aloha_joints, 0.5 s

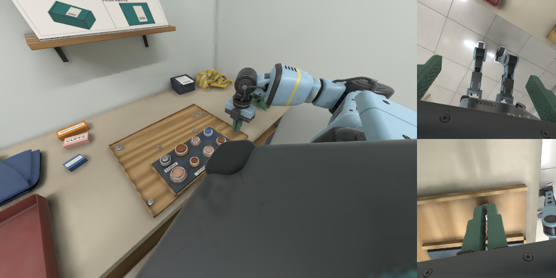R joints 137 109 -105 123 -95 91 -66, 307 -528 34, 1 0 -100, -99 17 -1, 5. L joints 157 34 -78 114 130 -104 88, 345 122 320, 0 0 -100, 0 -100 0, 110. Torso joints 332. Base. Head -60 45. Camera 179 -70 435, 36 -61 -71, -86 -51 0
[2.733, 0.598, -1.365, 1.997, 2.270, -1.816, 1.544, 1.00, 2.388, 1.903, -1.837, 2.143, -1.652, 1.586, -1.147, 0.04, 0.332, 0.000, 0.000, 0.000, -1.039, 0.790]

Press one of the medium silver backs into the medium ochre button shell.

[2.729, 0.599, -1.368, 2.001, 2.267, -1.813, 1.544, 1.00, 2.459, 1.798, -1.767, 2.264, -1.548, 1.703, -0.923, 0.00, 0.334, 0.000, 0.000, 0.000, -1.039, 0.788]
